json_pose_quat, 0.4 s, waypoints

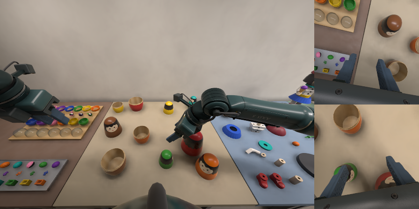R 401 -71 910, 25 40 -88, 86 -51 1, 76. L 356 319 1020, 33 0 -94, 1 -100 0, 41. Base. Head 0 36. Camera 117 0 1256, 81 0 -59, 0 -100 0
{"right": {"position": [0.401, -0.071, 0.910], "rotation": [0.117, -0.842, -0.482, -0.213], "gripper": 0.076}, "left": {"position": [0.356, 0.319, 1.020], "rotation": [0.000, -0.986, -0.004, -0.169], "gripper": 0.041}, "base": [0.000, 0.000, 0.000], "head": [0.000, 0.628]}

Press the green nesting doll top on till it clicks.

{"right": {"position": [0.348, -0.042, 0.878]}}
